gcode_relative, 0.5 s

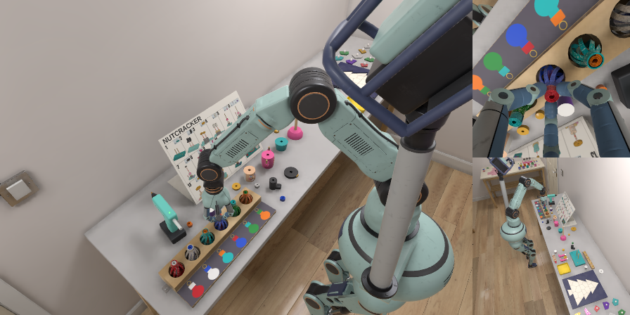R 416 289 98, 0 0 -100, 95 32 0, 17, tips 0 -16 146, 14 8 146, -15 8 146. Base. Camera -56 686 970, 49 -53 -70, -77 -63 -6

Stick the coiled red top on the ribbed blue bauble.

G91 G1 X0.1 Y-1.1 Z6.8 A0.0 B0.0 C0.0 S1.9
